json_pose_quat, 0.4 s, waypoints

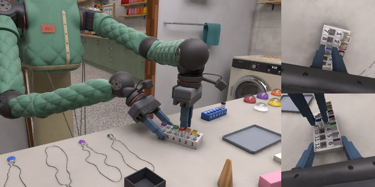R 1012 106 20, 74 35 -58, 43 -90 0, 61. L 1060 140 50, 0 0 -100, 43 -90 0, 19. Camera 1498 -315 322, -80 53 -28, 55 84 3
{"right": {"position": [1.012, 0.106, 0.020], "rotation": [0.102, -0.866, -0.196, -0.448], "gripper": 0.061}, "left": {"position": [1.060, 0.140, 0.050], "rotation": [0.000, -0.975, -0.222, 0.002], "gripper": 0.019}}

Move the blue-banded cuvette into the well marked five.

{"right": {"gripper": 0.052}, "left": {"position": [1.060, 0.141, 0.046], "rotation": [0.000, -0.975, -0.221, 0.002]}}
